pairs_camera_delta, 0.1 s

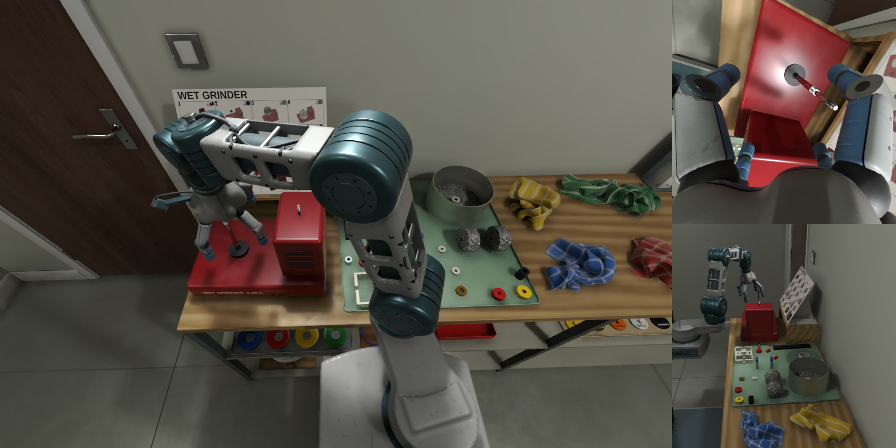R -244 3 658, -7 48 87, 42 -78 47, 146, tips 0 -82 157, 82 0 157, 0 82 157, -82 0 157. Base. Camera 774, 0 -62 -79

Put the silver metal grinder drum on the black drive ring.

position x=+14 y=-25 z=-22 rotation rx=+0.0 ry=+0.9 rz=+1.2 grip=+1 thumb thumb_x=+0 thumb_y=+0 thumb_z=+0 index index_x=+0 index_y=+0 index_z=+0 middle middle_x=+0 middle_y=+0 middle_z=+0 ring ring_x=-1 ring_y=+0 ring_z=+0
